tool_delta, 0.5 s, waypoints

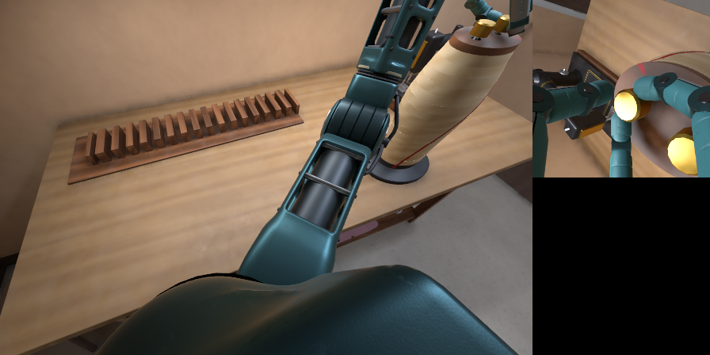R 425 132 441, 69 70 16, -69 71 -12, 24, tips 0 -16 149, 18 10 151, -20 12 151. Base. Head -36 54. Camera 505, 0 81 59, 100 0 0

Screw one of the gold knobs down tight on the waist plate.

R499500490500500500520t500487503i508505501m494503501 B500500500
